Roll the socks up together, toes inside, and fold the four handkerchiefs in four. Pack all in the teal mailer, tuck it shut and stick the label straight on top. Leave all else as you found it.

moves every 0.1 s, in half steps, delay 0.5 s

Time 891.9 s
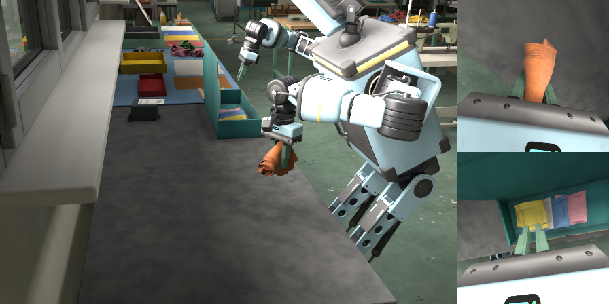C523 R515626729469595494482500598012e580595787 L539639552500600500435500576027e600587505

R500490494499500510495 L490492555502534501500
R500490492499500510500 L490492555500532500497
R500490492497500510500 L491492552500530500496
L495494532500518500500
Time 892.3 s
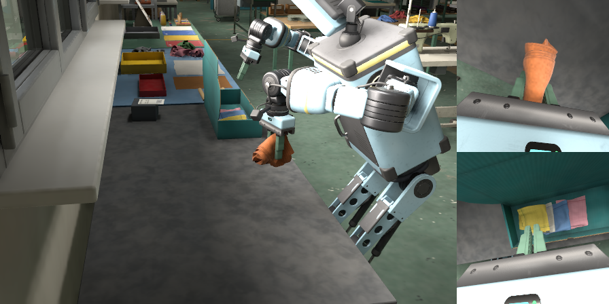C523 R515624727461592493482500598005e583595788 L536637564500600499456500590027e590583509

R500498500499500502500 L499498510500506500500
hold
hold
hold
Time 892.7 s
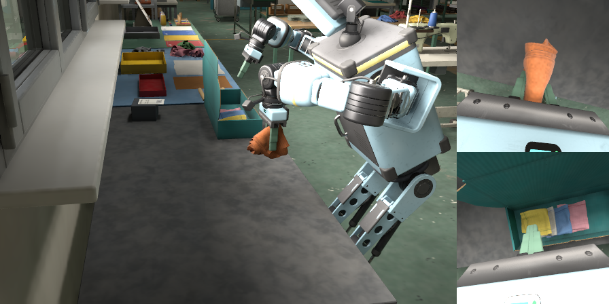C523 R515622726455589492482500598000e584594788 L535636574500600500477500597024e584582513

hold
hold
hold
B500499500
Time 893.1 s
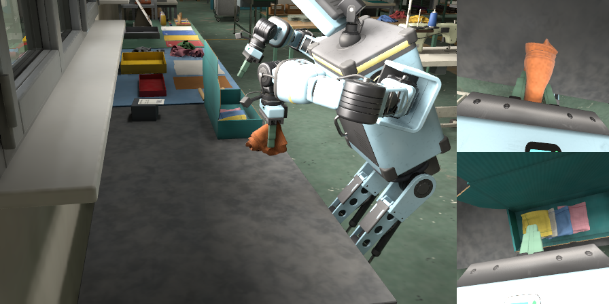C523 R515621726454588492482500598000e585594788 L534635577500600500482500598024e581581515

B499497500
B499494500
B499491500
B498489500
B497486500
B497484500
B497481500
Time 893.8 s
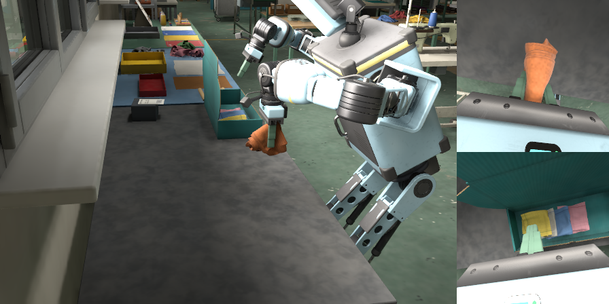C523 R515621727454588492482500598000e585594789 L534635577500600500482500598024e581581516

B496479500
B496477500
B496475500
R500500500 B495473500
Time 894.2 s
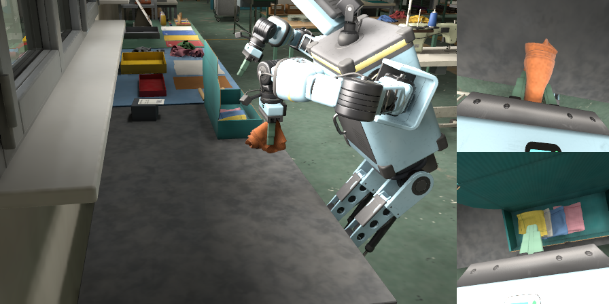C523 R515621733454588492482500598000e585594796 L534635584500600500482500598024e581581523

B495471500
B495469500
B494467500
B494466500
